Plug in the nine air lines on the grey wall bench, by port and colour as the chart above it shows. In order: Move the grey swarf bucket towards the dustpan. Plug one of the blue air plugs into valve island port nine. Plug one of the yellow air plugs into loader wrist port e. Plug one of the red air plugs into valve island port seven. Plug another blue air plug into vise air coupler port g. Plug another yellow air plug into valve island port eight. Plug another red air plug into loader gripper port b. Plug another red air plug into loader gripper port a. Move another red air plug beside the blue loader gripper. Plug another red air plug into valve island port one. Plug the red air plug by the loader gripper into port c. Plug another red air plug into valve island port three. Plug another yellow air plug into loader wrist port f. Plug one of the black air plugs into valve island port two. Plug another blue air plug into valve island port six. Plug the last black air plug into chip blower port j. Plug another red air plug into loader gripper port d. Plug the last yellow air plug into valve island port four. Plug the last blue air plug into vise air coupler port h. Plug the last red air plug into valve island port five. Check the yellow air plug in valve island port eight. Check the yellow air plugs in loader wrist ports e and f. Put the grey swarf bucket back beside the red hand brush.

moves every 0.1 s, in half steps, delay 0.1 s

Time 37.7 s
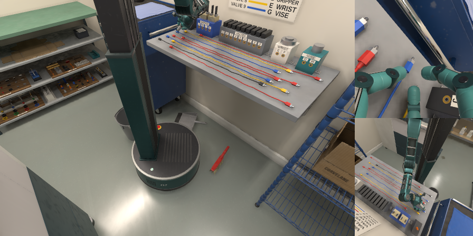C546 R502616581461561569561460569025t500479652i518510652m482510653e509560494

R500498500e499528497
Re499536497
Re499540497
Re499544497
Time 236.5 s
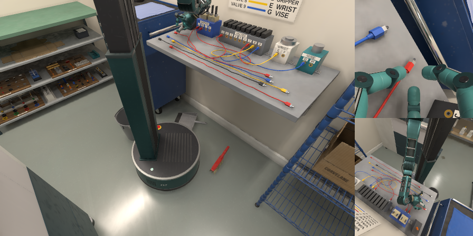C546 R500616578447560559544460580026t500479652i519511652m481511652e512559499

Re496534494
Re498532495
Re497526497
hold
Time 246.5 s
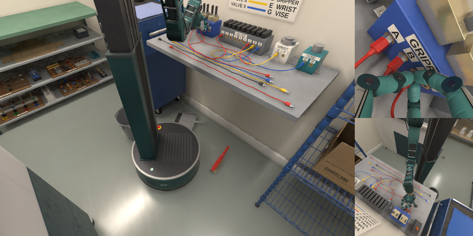C546 R542614568559566547580463452003t500491649i507504652m489506650e498582472

R497500497
Rt500517490i499500500m524486482
Rt500506497m509495495
R496500494t500499500i501500500m499500500
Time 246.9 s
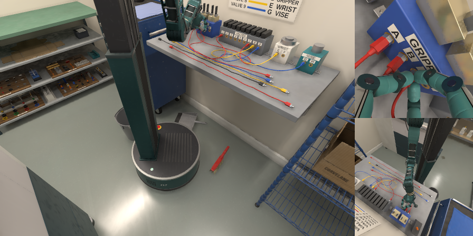C546 R542614567559566547579463452004t500491649i507504652m489506651e498582472

R494500493t500499500i502501500m499501500
R492498492t500499500
R486484487500498500500
R481468479
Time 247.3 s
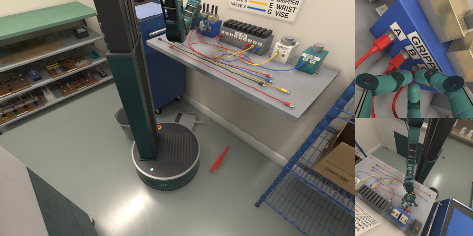C546 R540613566559566547579463452007t500489649i509505652m488507651e497583471

R481460453501502498500t500499500i502501500
R490466424502508496500t500498502i505503500m499501501
R519478401501522498500t500497502
R548492390500538500500t500496502m498501501
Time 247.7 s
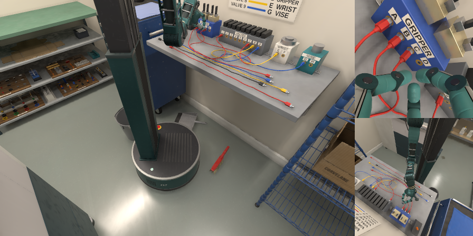C546 R538607555561565546578462450010t500487650i511507652m488507651e494585463

R565498386500546500500t500497501m498501501
R568502388501548498500t500498501
R569500386499548497500
R567500385498548499500
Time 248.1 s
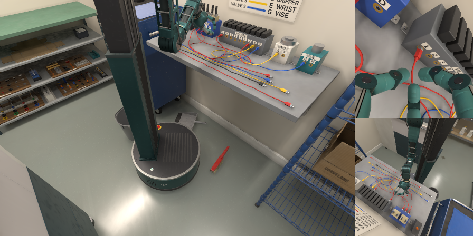C546 R553606528573565522555462426016t500484652i514508652m486508652e489586449

R567500385498548499500
R568502388501548498500
R569502386499548497500
R569504386499548497500
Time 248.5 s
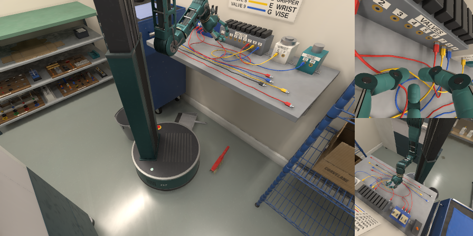C546 R565606507576565500532463413016t500484652i514508652m486508652e486586446

R570506389499548497500
R570508389497548497500
R571506387497548497500
R571508387498548495500
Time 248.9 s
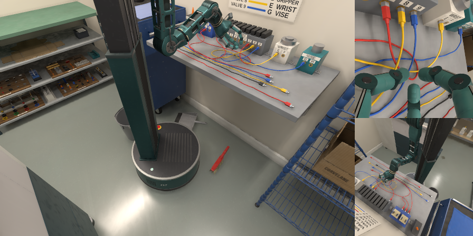C546 R579607483573564474501461408016t500484652i514508652m486508652e485586446

R573508386498548495500
R573508388497546497500
R571508391497544497500
R564514402497540497500
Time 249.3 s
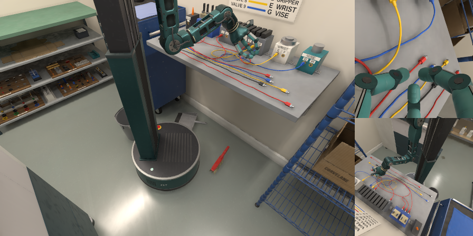C546 R593609459562562451471461413016t500484652i514508652m486508652e491586450

R545530432498528499500
R524542465498516499500
R507532488
hold
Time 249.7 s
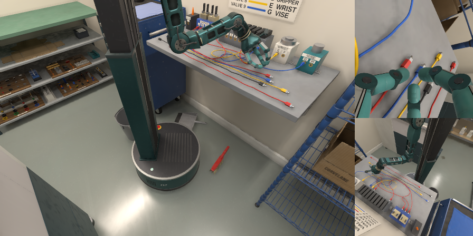C546 R600615446552561440455460420016t500484652i514508653m486508652e499585452

hold
hold
R516512489t500497500i503502500m497501500
R529524478t500495500i504503500m496502500
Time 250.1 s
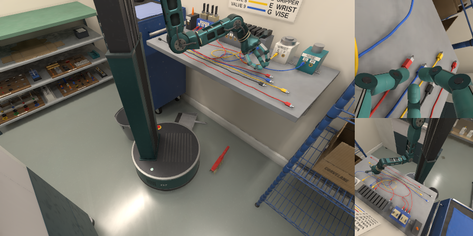C546 R600616446553560440455460420016t500484652i514508652m486508652e499585452

R533532473500498500500
R529534478
R517532486
R504526495
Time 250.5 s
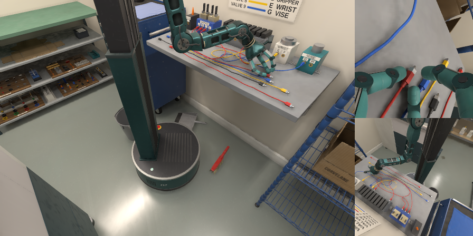C546 R607622441553560441456460420025t500479652i518510653m482510652e503585451

R498516499
hold
R497514501t500498501
Rt500497501m498501501
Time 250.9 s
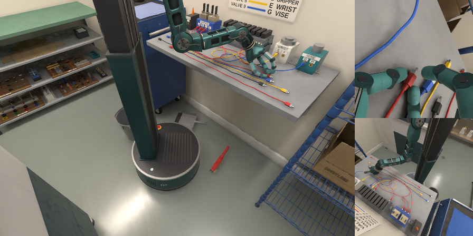C546 R607623441554560441456460420024t500481651i518511653m483510652e503585451

Rt500500501i497499500m500500501
Rt500502501i496497500m502499501
Rm503499501
Rt500503501i495497500m503498501
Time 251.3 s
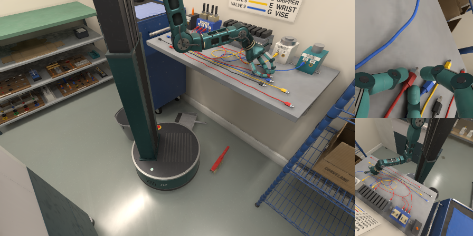C546 R607624441554560441456460420019t500483652i516509653m485509652e503585451

Rt500501501i495497500m499501501
Rt500498501i495497500
Ri495497500
Ri495497499
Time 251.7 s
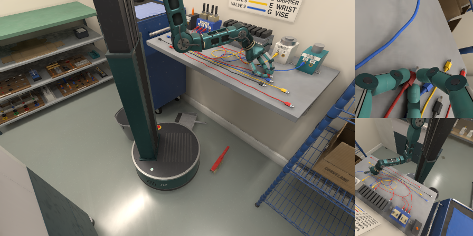C546 R607624442554560441456460420013t500485652i510506653m486508652e503585451

Ri495497500
R499512497i495497500
Ri496498500
hold
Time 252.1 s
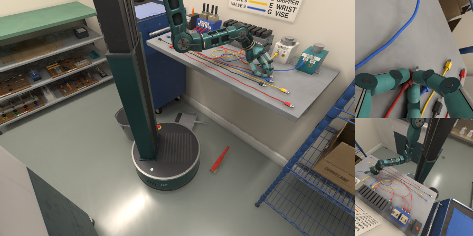C546 R607624441554560441456460420009t500484652i506503653m486508652e503585451

Rt500510496i486492490m513493493
Rt500507497i489494492m510494495
Rt500505498i492496495m506496497
hold
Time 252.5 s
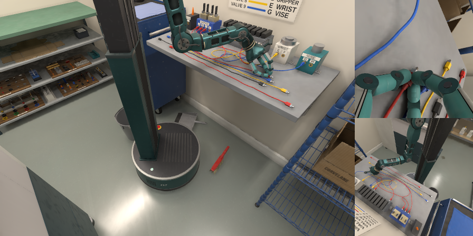C546 R607624441554560441456460420005t500487651i504502652m488507651e503585451

hold
Ri505503502
Ri508505503
R497512501i511506504
Ri510506504
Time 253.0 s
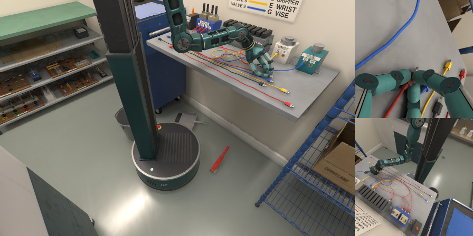C546 R607624441554560441456460420008t500486651i508505654m488507651e503585451

Ri501500500
Ri495497498
hold
hold
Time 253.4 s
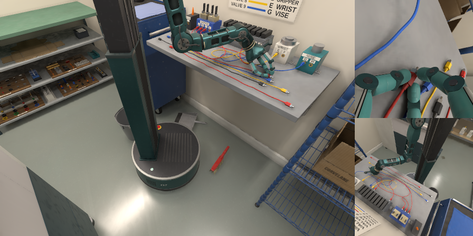C546 R607624441554560441456460420010t500486651i511506655m488507651e503585451

hold
R497494501
R497476501
R500462500
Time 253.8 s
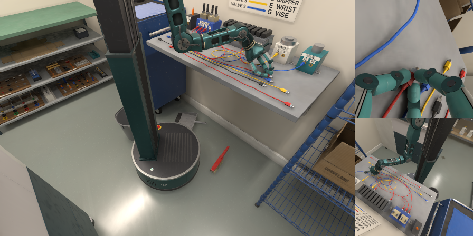C546 R607623441553560441456460420007t500487651i509505654m489506651e503585451

R500460500t500502499i499499500
R498474499
hold
R501500498
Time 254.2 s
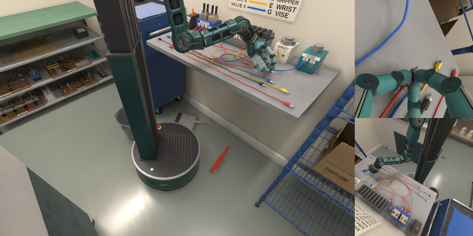C546 R607617441553560441456460419006t500488651i508505654m489506651e504585451

hold
R500498500
R495488511500488500500
R490476522500476500500
